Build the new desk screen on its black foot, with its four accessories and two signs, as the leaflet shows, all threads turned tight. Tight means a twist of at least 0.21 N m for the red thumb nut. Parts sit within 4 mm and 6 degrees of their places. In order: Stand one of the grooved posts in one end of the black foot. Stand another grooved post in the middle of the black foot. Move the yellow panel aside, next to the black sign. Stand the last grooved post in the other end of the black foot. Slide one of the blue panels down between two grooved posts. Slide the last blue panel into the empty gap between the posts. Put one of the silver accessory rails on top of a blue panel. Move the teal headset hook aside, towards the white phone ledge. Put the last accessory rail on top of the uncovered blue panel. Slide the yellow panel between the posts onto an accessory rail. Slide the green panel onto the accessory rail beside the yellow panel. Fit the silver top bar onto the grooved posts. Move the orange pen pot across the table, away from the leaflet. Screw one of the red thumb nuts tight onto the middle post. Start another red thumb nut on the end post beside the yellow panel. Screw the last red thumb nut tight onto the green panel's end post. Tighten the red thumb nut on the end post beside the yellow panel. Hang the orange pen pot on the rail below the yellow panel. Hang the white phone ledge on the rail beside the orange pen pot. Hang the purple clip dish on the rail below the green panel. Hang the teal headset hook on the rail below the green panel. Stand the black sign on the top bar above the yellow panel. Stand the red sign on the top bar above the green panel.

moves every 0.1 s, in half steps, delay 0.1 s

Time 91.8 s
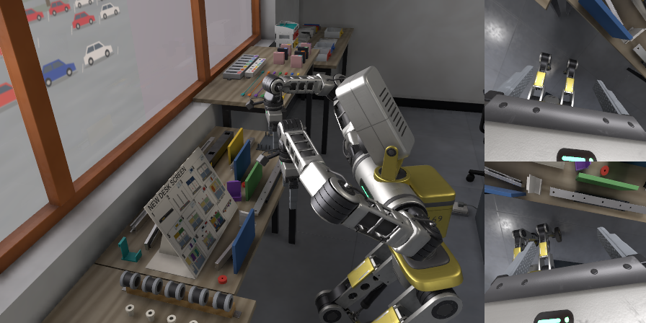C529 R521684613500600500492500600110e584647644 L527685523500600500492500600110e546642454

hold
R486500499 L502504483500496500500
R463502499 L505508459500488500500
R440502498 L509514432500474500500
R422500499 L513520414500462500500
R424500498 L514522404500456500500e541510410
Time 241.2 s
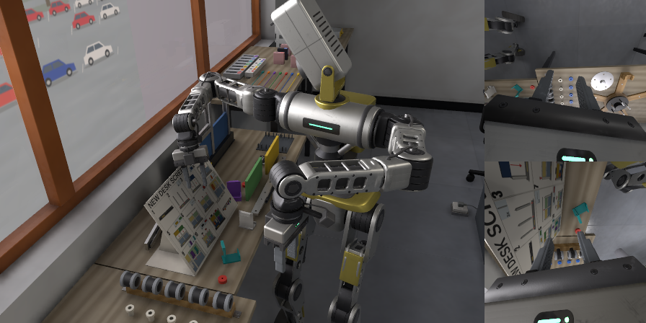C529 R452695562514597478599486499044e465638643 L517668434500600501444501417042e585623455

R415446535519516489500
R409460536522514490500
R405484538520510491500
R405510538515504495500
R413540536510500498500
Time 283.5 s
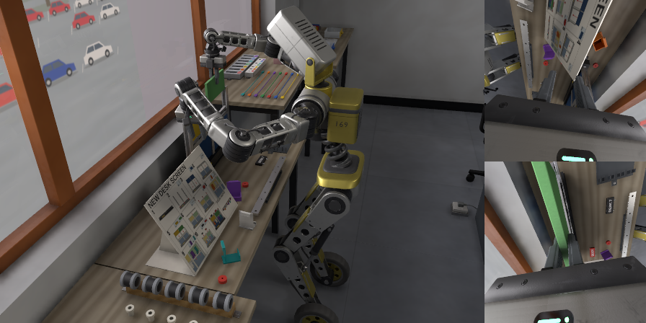C529 R461671740500600500594500467011e531633748 L453676610508596525405500532034e491652546

R500522500
R500546500
R500566500
R500572500
R500568500
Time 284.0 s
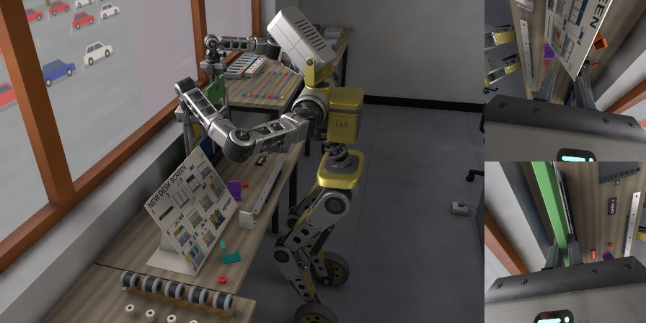C529 R461680740500600500595500467011e531637750 L453676610508596525405500532034e491652546

R500556500
R500540500
R500526500
R500512500
hold
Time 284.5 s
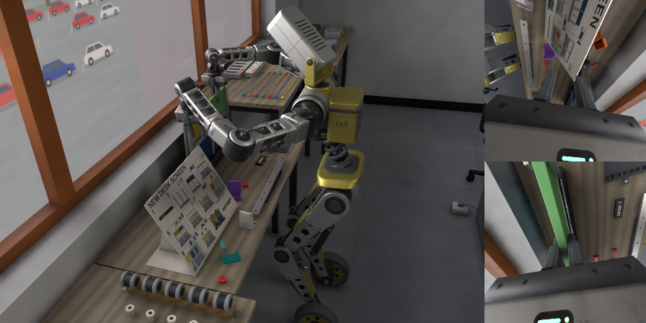C529 R461693740500600500595500467011e532643753 L453676610508596525405500532034e491652546

hold
R500506500499500498523
hold
hold
hold
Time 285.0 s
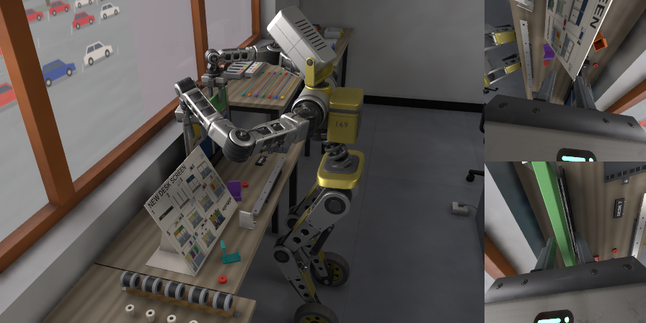C529 R461694740501600500595499467034e532643753 L453676610508596525405500532034e491652546

R500494500
R500470500
R499442498
R505418494501500502500e503456488
R516412481501502502500
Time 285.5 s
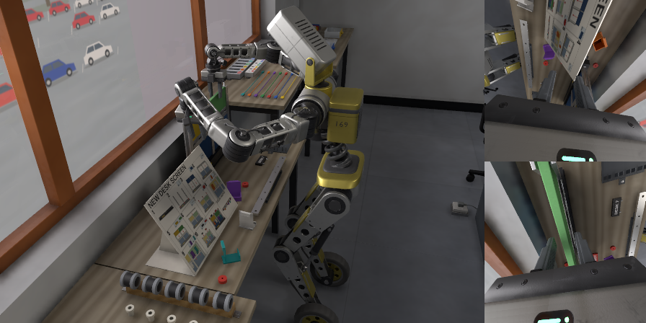C529 R461686739500600500594499467034e531641752 L453676610508596525405500532034e491652546

R535446454502506503500
R552494429501510504526
R560528420501510504500
R559544418501508504500
R556554421
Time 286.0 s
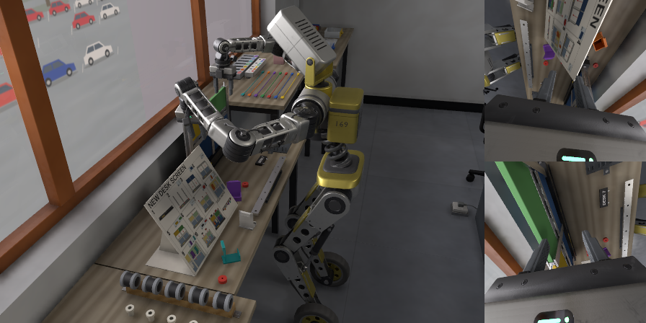C529 R473680724496600502592504461060e538634755 L453676610508596525405500532034e491652546

R554560422498502501500
R552562423e494508499
R552564426
R550566427
R550568427499498498500
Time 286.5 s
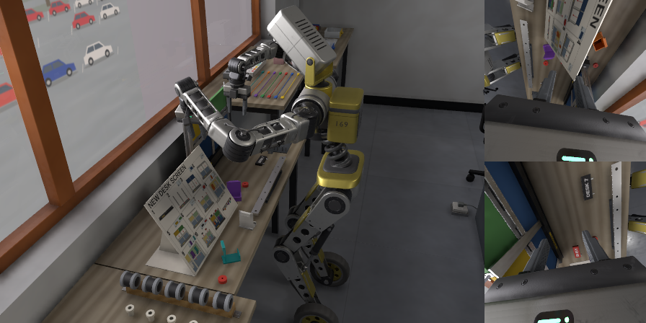C529 R487696703495600502591505460060e538636756 L453676610508596525405500532034e491652546

R549568428500496497500
R549570428499494496500
R547572430
R547572432499496498500e457526460
R547572432499494498500e456528455
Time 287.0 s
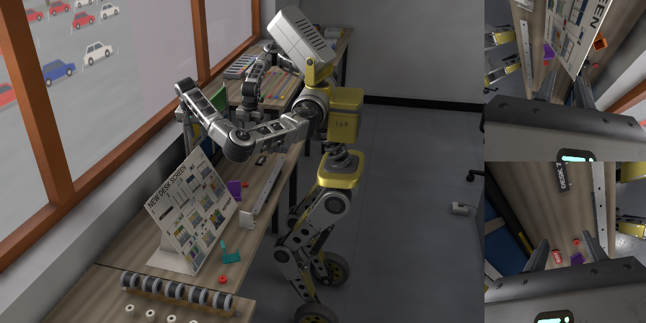C529 R501716683497600502593503463060e528643749 L453676610508597525405500532034e491652546

R545574434498494497500e455540446
R545576434498496497500e456546441
R544576435499496498500
R542578436
R542576439499498498500
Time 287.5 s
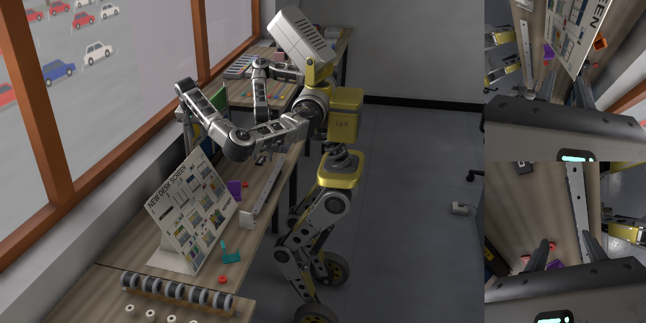C529 R513737665500600501595501467060e516654733 L453676610508597525405500532034e491652546

R534562452
R522544466
R511524482
hold
hold
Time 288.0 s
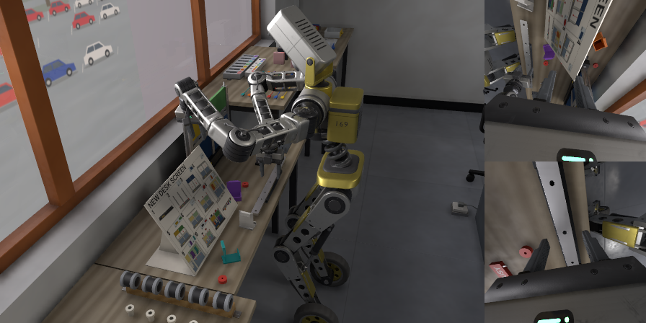C529 R520749655500600500595500468060e511666721 L453676610508597525405500532034e491652546

hold
hold
R500512503
R498526504
R500534503
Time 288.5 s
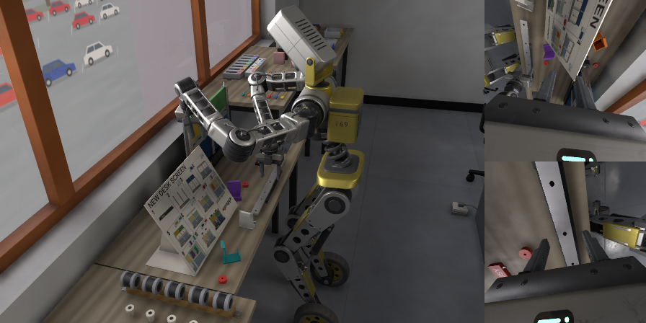C529 R520751655500600500595500468060e511666721 L453676610508596525405500532034e491652546

R500534500
R500530500
R500520500
R500510500
hold
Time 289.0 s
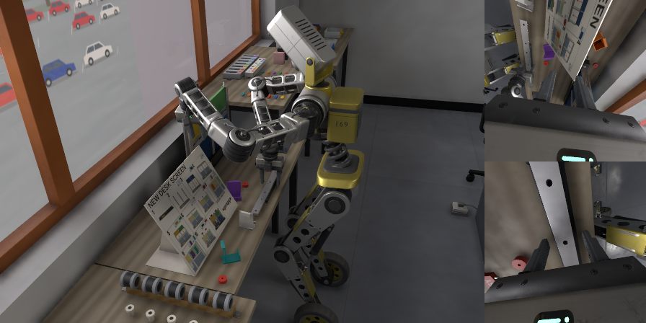C529 R520759656500600500595500468060e512671720 L453676610508596525405500532034e491652546

hold
R500500500498500501460
R500500500500500500460
R500500500500500500460
R500498500500500500490
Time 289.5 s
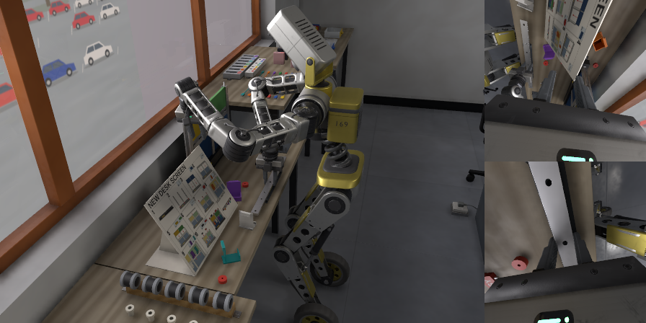C529 R520759656500600500595500468029e512672720 L453676610508596525405500532034e491652546

R500498500500500500490
R500488500500500500490
R500476500
R500464500
R500458500
R500460500e497468502
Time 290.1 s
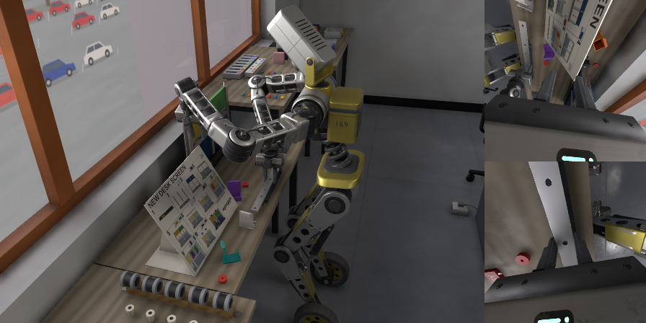C529 R520754656500600500595500468030e511669721 L453676610508596525405500532034e491652546

R500466500
R500480500
R500494500
hold
hold
R488480511
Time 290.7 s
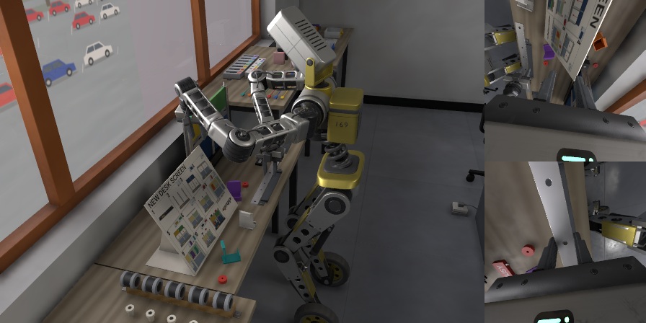C529 R520747656500600500595500468030e511664722 L453676610508596525405500532034e491652546

R474458525
R460438537
R454428545502500499500
R449422546
R446422545503502498500
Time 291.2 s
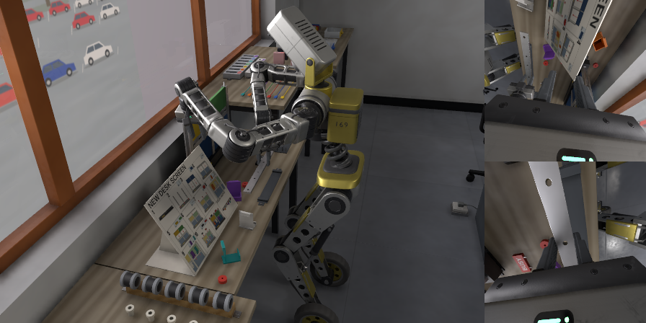C529 R512735663500600500595500468030e514655731 L453676610508596525405500532034e491652546

R445424544502502496500
R446424541
R446424541502502499500
R444424542503502498500
R444426542
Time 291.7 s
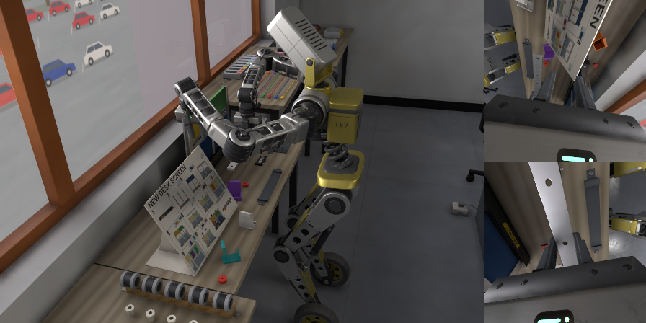C529 R497714675503600501594498467030e521644740 L453676610508596525405500532034e491652546

R441426542502500499500
R441426542502502499500
R441426542502502499500
R440428543e502472489
R438430544e500472483
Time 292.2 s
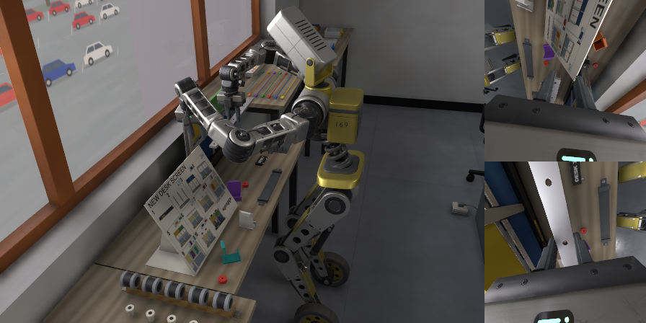C529 R481694687505600503594496466030e524637741 L453676610508596525405500532034e491652546

R436432545
R435434546500500503500
R434438549
R434448555499498506500
R435474564498498507500
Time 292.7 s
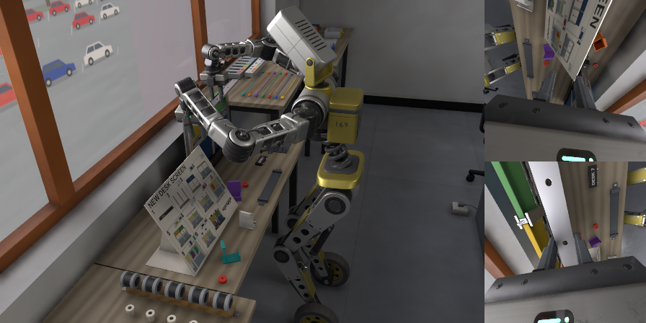C529 R464675699505600502594496467030e522632735 L453676610508597525405500532034e491652546

R445502566498498507500
R467528552498500504500
R490538530500500503500
R500526513
R501510504
